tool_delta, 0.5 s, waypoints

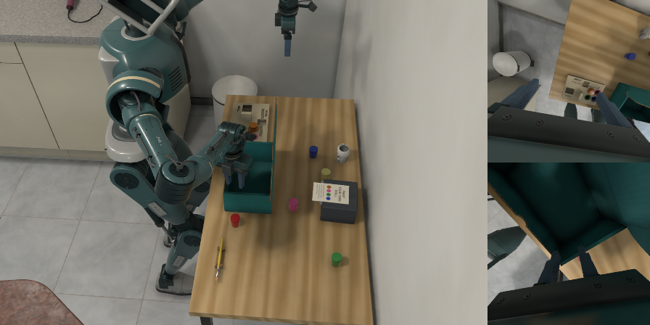R -58 1222 1038, 3 100 -4, 90 -5 -43, 35. L 128 1048 1535, 0 100 0, -3 0 -100, 110. Base. Camera 1346, -2 74 68, 100 3 0

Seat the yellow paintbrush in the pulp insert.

R305545548506503462500 L500500500500500500500
